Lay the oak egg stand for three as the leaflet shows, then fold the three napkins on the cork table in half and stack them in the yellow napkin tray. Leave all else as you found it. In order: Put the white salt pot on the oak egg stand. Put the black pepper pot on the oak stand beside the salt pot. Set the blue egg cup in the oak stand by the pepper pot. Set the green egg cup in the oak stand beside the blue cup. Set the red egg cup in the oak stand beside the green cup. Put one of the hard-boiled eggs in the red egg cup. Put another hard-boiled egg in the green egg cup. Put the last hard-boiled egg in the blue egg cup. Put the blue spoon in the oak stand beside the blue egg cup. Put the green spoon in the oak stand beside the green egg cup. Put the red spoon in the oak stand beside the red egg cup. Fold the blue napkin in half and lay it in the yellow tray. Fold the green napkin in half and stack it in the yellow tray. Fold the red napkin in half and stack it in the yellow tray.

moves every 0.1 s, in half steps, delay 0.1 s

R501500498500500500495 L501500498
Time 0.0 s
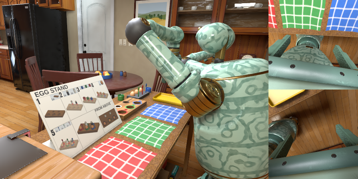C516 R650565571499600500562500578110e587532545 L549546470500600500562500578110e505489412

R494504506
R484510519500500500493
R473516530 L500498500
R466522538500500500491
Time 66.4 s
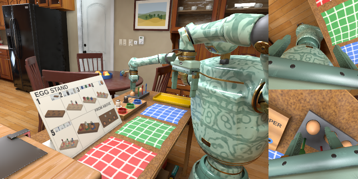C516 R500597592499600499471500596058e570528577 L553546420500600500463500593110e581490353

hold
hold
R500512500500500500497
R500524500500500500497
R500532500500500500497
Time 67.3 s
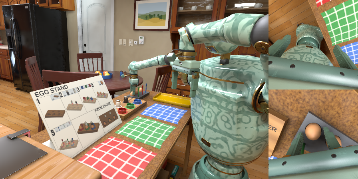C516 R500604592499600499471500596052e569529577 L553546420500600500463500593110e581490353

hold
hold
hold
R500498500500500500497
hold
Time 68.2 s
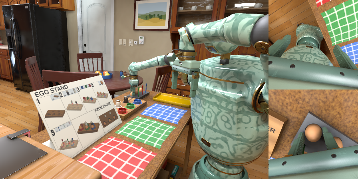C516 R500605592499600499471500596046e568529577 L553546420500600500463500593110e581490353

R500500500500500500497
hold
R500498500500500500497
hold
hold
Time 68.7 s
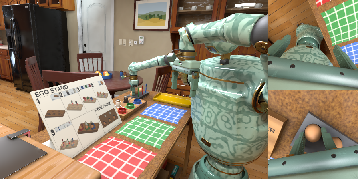C516 R500605592499600499471500596041e568529577 L553546420500600500463500593110e581490353

hold
R503494499
R502488501
R500486500
R500484500
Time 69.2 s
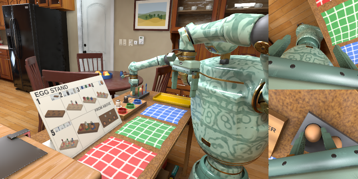C516 R500604592499600499471500596041e568529577 L553546420500600500463500593110e581490353

R501484498
R502486501
R500492500
hold
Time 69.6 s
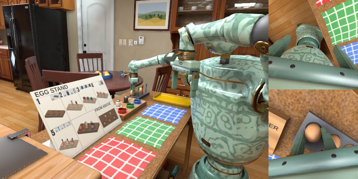C516 R500602592499600499471500596041e569528577 L553546420500600500463500593110e581490353

hold
hold
R502482501
R502464501e511500502
R503450499e511496502
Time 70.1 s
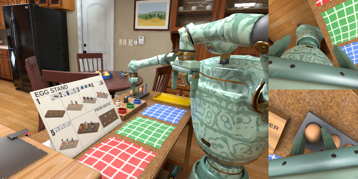C516 R500600592499600499471500596041e569528577 L553546420500600500463500593110e581490353

R501444498
R500438496
R498436487
R494448459500498500500
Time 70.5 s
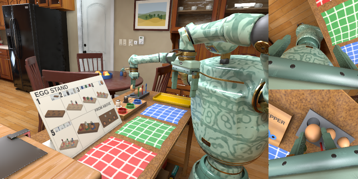C516 R500589592499600499471500596041e571526577 L553546420500600500463500593110e581489353

R491466434500496500500
R487482420500494500500
R488492416500492500500
R487498413498492499500e485502498
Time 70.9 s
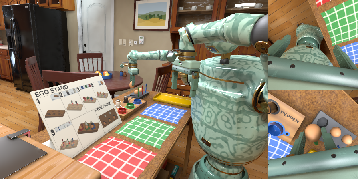C516 R498581580499600500468500595041e571523576 L553546420500600500463500593110e581489353

R486500410498492499500e478510498
R486500410498492499500e473512498
R488500411500492500500
R488500411500492500500
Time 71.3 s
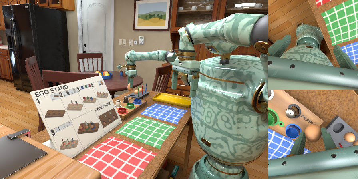C516 R496581562500600500463500593041e567524575 L552546420500600500463500593110e581489353

R487500413498494499500
R485498412497494501500
R487498413497492501500
R488498411500492500500
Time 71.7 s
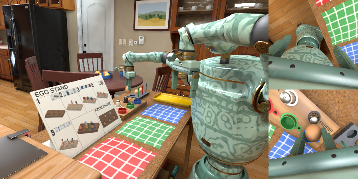C516 R493581544500600500459500591041e559527574 L552546420500600500463500593110e581489353

R487500408500492500500
R486500410498492499500
R487500413498494499500
R488500416500494500500e428566452
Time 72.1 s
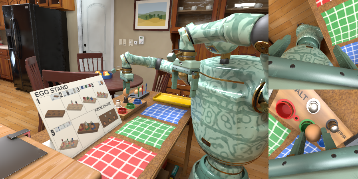C516 R490581525500600499453501588041e546540570 L553546420500600500463500593110e581489353

R488500418499492502500
R490504427500492500500
R491514437500494500500e459518464
R494526455
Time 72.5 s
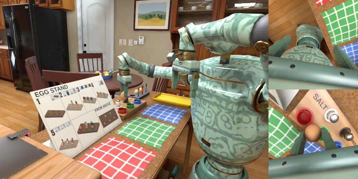C516 R488582507501600500448501586041e530552558 L553546420500600500463500593110e581489353

R498534473
R500536488
R500532496
R501524498
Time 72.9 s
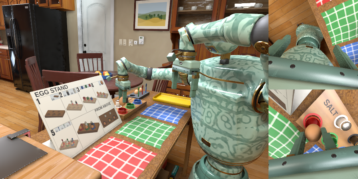C516 R487590502501600499448501585041e529555557 L553546420500600500463500593110e581489353

R500518500
hold
R502502501
hold
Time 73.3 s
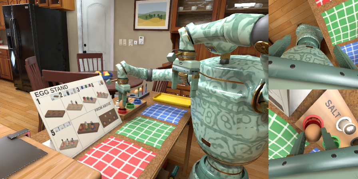C516 R487593502501600499448501585041e530557557 L553546420500600500463500593110e581489353

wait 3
R503506499
R503512499
R503518499
R502520501
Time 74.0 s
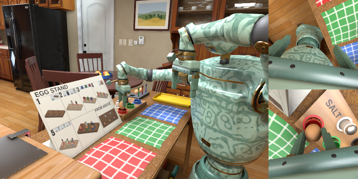C516 R487594502500600499448501585041e530557557 L553546420500600500463500593110e581490353

R500520500
R500518500
R500516500
R503514499
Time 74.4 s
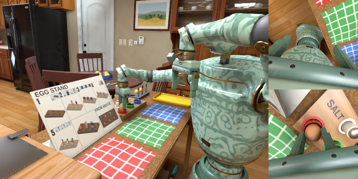C516 R487598502501600499448501585041e531559557 L553546420500600500463500593110e581490353

R503510499
R502506501
R500504500
hold
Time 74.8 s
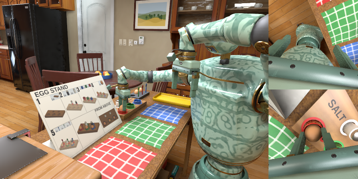C516 R487601502500600499448501585041e531560557 L553546420500600500463500593110e581489353

hold
R500504500500500500511
hold
hold
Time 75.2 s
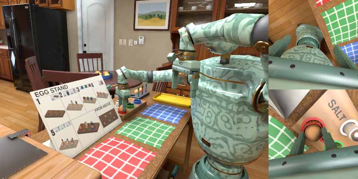C516 R487601502500600499448501585052e531560557 L553546420500600500463500593110e581490353

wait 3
R502498501
hold
hold
R502482501
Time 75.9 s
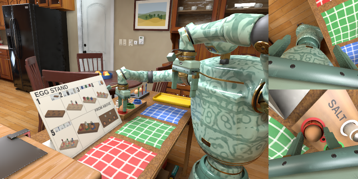C516 R487601502500600499448501585052e531560557 L553546420500600500463500593110e581489353

R502464501500500500503
R502448501
R502442508
R506444529
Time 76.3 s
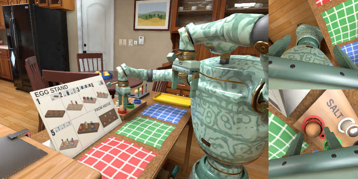C516 R487595502500600499448501585055e531557558 L553546420500600500463500593110e581489353

R512454554500504500500
R518470576500506500500
R519488588501506498500
R519496593501506498500
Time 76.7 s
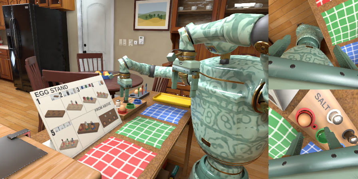C516 R489586512500600499450501586055e536549564 L553546420500600500463500593110e581490353

R519496593500506500500
R519494593500508500500
R520494596500508500500
R520496596500506500500
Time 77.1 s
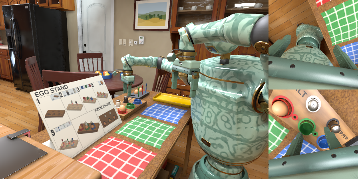C516 R493585531500600499454501589055e552534572 L553546420500600500463500593110e581490353

R520496596500506500500
R520496596500508500500
R521496597500508500500
R520496596502506501500
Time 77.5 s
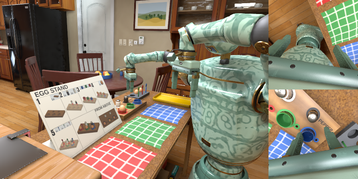C516 R497584553500600498459501591055e567522575 L553546420500600500463500593110e581490353

R521496594502506501500
R521496594501508498500
R521496594501508498500
R520496596502506501500e519506504
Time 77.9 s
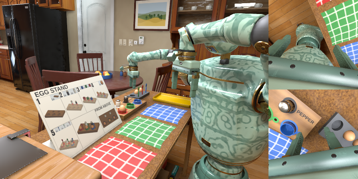C516 R501584573500600499464501593055e573520575 L553546420500600500463500593110e581490353

R521498594502506501500e513510505
R521498594500508500500e505508503
R519498593501508498500e499510502
R519508588503506499500
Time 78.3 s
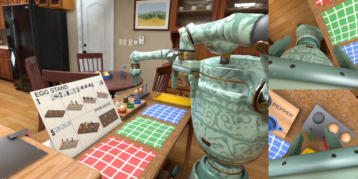C516 R504583590500600498468501595055e575521576 L553546420500600500463500593110e581489353

R517522577503506499500
R514544555
R510562529
R506566510
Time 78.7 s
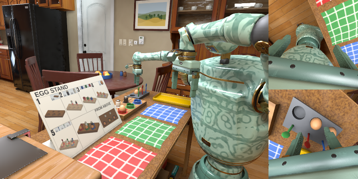C516 R508588606500600499472501596055e573525577 L553546420500600500463500593110e581489353

R504558505
R502548501
R500540500
R500530500
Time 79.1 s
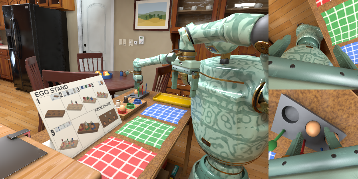C516 R508601608500600499472501596055e571528577 L553546420500600500463500593110e581489353

R500520500
R501510498
hold
hold
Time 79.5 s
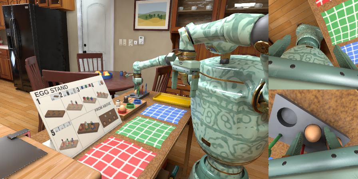C516 R508606608500600499472500596055e570529577 L553546420500600500463500593110e581489353

hold
R500498500500500500497
hold
R502500501500500500497
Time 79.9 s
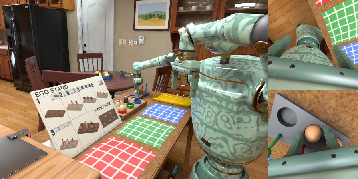C516 R508605608500600500472500596052e570529577 L553546420500600500463500593110e581489353

hold
R501498498500500500497
R501498498
R500498500500500500497
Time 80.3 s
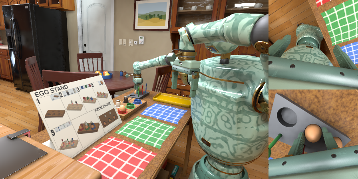C516 R508605608500600500472500596046e570529577 L553546420500600500463500593110e581489353

hold
R500500500500500500497
hold
R503500499500500500497
hold
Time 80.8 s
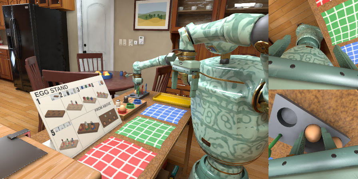C516 R508605608500600500472500596041e570529577 L553546420500600500463500593110e581489353

hold
R500500500
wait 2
R500484500
R500466500
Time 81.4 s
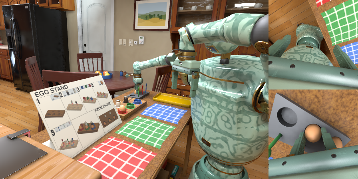C516 R508605608500600499472501596040e570529577 L553546420500600500463500593110e581489353

R502450501
R502444501
R502438501e512490500
R501434498
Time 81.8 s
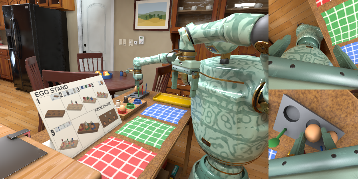C516 R508595608500600500471500596041e572527577 L553546420500600500463500593110e581489353

R500426496
R499424486
R496440460
R492462435
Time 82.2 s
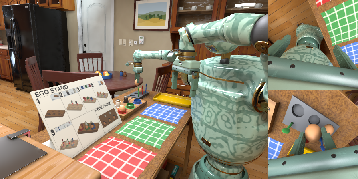C516 R508580606500600500472500596041e574523576 L553546420500600500463500593110e581489353

R490482419
R490494415
R490500412
R490500412e502492497
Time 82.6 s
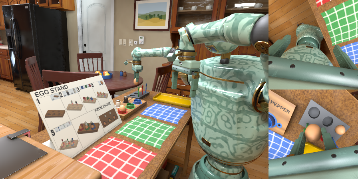C516 R506577589500600500471500596040e577518575 L553546420500600500463500593110e581489353

R490500412
R490500412
R490500412
R490500412
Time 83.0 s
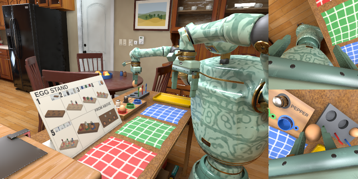C516 R504577571501600500472500596040e576515574 L553546420500600500463500593110e581489353

R490500412
R490500412e475506499
R490500412
R490500412
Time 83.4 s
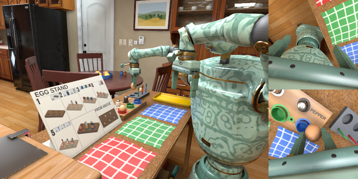C516 R502577553501600500471500596041e572514573 L553546420500600500463500593110e581489353

R490500412497500501500
R490498415
R491502418
R491506425e449532495
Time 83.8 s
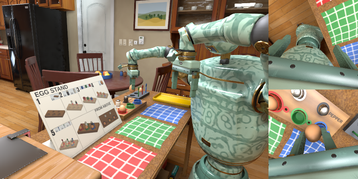C516 R500577535501600500472501596041e563516572 L553546420500600500463500593110e581489353

R492522439
R494536455
R498546476499498502500
R499546490
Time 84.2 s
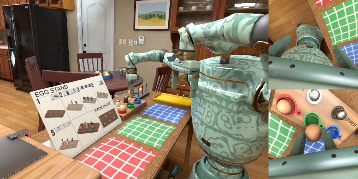C516 R498583524501600499471501596040e554523571 L553546420500600500463500593110e581489353

R501538498
R500532500
R500524500
R500518500
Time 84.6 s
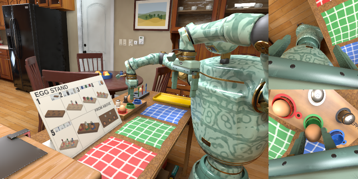C516 R498591523500600499471501596040e552527572 L553546420500600500463500593110e581489353

hold
hold
hold
hold
R503506499
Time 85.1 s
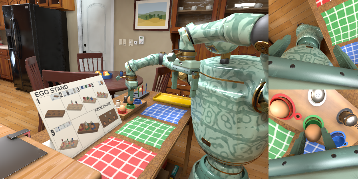C516 R498593523500600499471501596040e552528572 L553546420500600500463500593110e581489353

R503512499
R502518501
R502520501
R502520501
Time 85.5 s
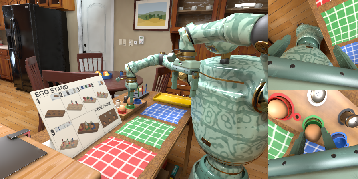C516 R498596523500600499471501596040e552529572 L553546420500600500463500593110e581489353

R503516499
R503514499
R501512498
R500510500
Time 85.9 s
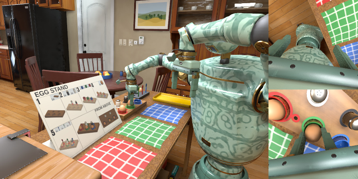C516 R499599523500600499471501596040e551529572 L553546420500600500463500593110e581489353

R502508501
R502504501
hold
hold
R500500500500500500511
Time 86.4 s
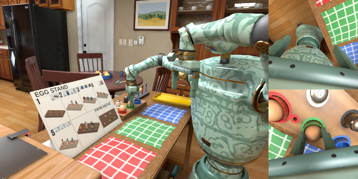C516 R499601523500600499471501596040e551530572 L553546420500600500463500593110e581489353

hold
hold
hold
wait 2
R502482501
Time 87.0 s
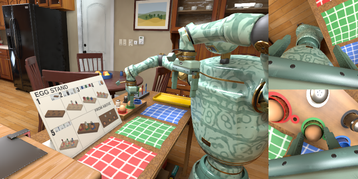C516 R498601523500600499471501596051e551530572 L553546420500600500463500593110e581489353

R503462502500500500503
R502446504
R504442509e517480503
R507446532e531462502
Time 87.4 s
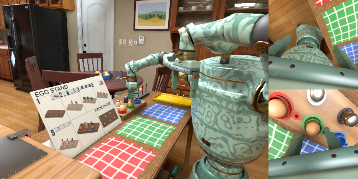C516 R499593524500600499471501596054e552527572 L553546420500600500463500593110e581489353

R511456556e546452504
R516472579
R517488592
R519498597
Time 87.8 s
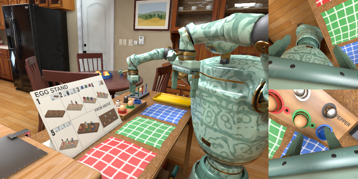C516 R501585536500600499471501596054e561518572 L553546420500600500463500593110e581489353

R518498595
R518496595
R519496597e537498504
R519496597e533504503
